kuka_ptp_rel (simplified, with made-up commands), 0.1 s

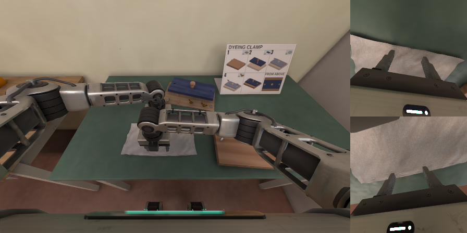R joints 55 2 -86 93 55 -94 89, 317 74 36, 0 0 -100, -1 -100 0, 72. L joints 72 23 -97 87 -106 76 66, 445 73 36, 0 0 -100, -2 -100 0, 72. Torso joints 453. Base. Head 0 52. Camera 115 0 519, 62 0 -79, 0 -100 0

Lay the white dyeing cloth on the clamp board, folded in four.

R: PTP_REL {A1 -0.62, A2 -0.16, A3 -0.51, A4 -1.12, A5 -0.60, A6 0.87, A7 -0.50}
R: GRIP(68.9)
L: PTP_REL {A1 -0.72, A2 -0.38, A3 -0.29, A4 -1.10, A5 -0.39, A6 -0.64, A7 -0.28}
L: GRIP(69.3)
